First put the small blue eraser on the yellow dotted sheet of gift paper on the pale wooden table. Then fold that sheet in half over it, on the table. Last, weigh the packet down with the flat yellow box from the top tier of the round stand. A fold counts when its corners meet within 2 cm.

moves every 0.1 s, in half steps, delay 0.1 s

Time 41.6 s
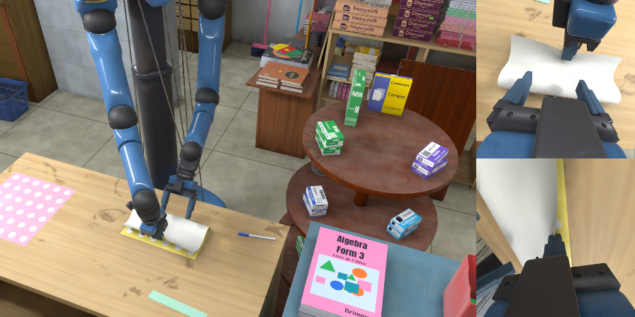C540 R439801496507598520466521408002e408715554 L450789512476577441407500538090e476738626

L494544513
L505544513
L506540511
L504536511
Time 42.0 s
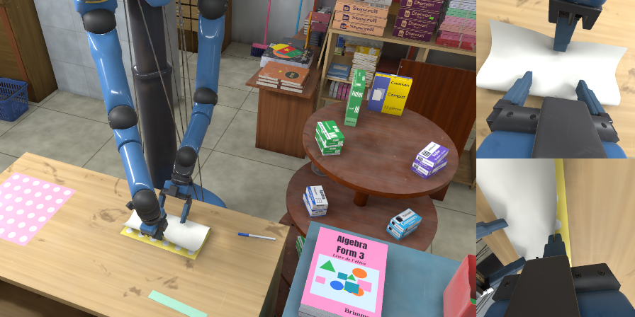C540 R439801496507598520466521408002e408715554 L447799515476577441408500538090e475738627

R500498500498500499514 L504530511
L504518506
hold
hold
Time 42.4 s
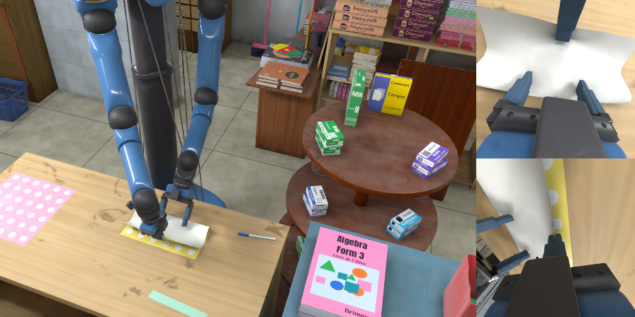C540 R439800496508598519466520408002e408716555 L448804516475576440408500538090e475738628

R499502497 L503510503503502499500
hold
R499500497499500502500 L501508503503500499500
R494494484492504503500
